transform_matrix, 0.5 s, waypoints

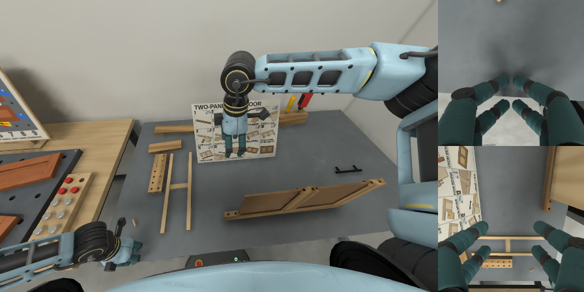R 417 -77 305, 0 0 -100, -100 -1 0, 56, tips 19 -36 131, 19 36 131, -19 36 131, -19 -36 131. L 180 299 18, -10 -1 -99, 6 -100 0, 3, tips 18 10 131, 19 -10 131, -19 -9 131, -19 9 131. Base. Camera 128 -7 663, 62 -7 -78, -10 -99 0
right matrix: 0.014 -1.000 -0.003 0.417 -1.000 -0.014 0.002 -0.077 -0.002 0.003 -1.000 0.305; gripper: 0.056; thumb: 0.019 -0.036 0.131; index: 0.019 0.036 0.131; middle: -0.019 0.036 0.131; ring: -0.019 -0.036 0.131
left matrix: 0.993 0.064 -0.101 0.180 0.063 -0.998 -0.011 0.299 -0.102 0.005 -0.995 0.018; gripper: 0.003; thumb: 0.018 0.010 0.131; index: 0.019 -0.010 0.131; middle: -0.019 -0.009 0.131; ring: -0.019 0.009 0.131
base: 0.000 0.000 0.000

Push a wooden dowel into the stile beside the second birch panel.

right matrix: 0.014 -1.000 -0.002 0.417 -1.000 -0.014 0.004 -0.077 -0.004 0.002 -1.000 0.305
left matrix: 0.809 0.576 -0.114 0.299 0.570 -0.817 -0.084 0.326 -0.141 0.003 -0.990 0.036; index: 0.019 -0.009 0.131; ring: -0.019 0.010 0.131
